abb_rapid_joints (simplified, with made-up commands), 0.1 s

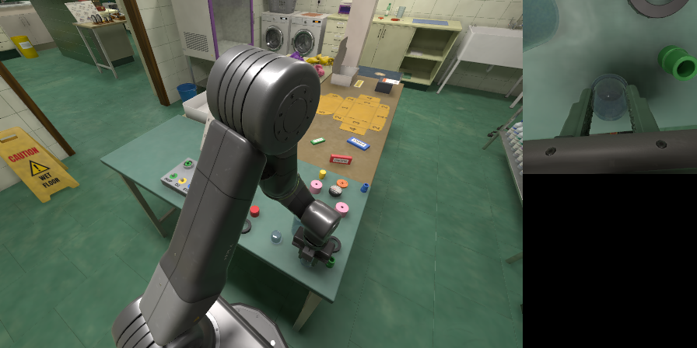R joints 99 42 107 0 31 -13, -65 -381 25, 0 0 -100, -100 -8 0, 35. Torso joints 472. Base. Head -52 45. Camera -121 -66 696, 44 -56 -71, -79 -62 0
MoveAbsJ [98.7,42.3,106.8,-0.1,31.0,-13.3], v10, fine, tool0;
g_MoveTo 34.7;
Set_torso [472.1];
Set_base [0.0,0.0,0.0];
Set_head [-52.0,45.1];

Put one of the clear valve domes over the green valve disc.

MoveAbsJ [97.8,39.5,107.4,0.0,33.3,-12.5], v150, fine, tool0;
g_MoveTo 28.8;
